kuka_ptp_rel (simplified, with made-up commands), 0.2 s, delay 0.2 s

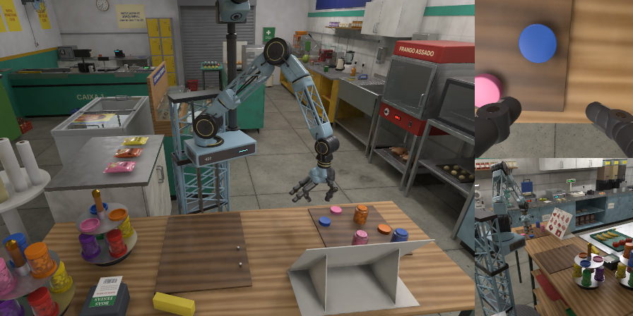R joints -51 40 -21 111 23 34 130, 561 350 117, -1 -1 -100, -41 -91 1, 66, tips 0 -46 176, 30 124 157, 0 44 178, -30 124 157. Torso joints 649. Base. Camera 1375 -521 899, -79 42 -45, 47 88 0

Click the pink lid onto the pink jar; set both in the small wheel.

PTP_REL {A1 -1.28, A2 3.01, A3 -0.04, A4 -4.71, A5 0.26, A6 1.84, A7 2.22}
GRIP(66.7)
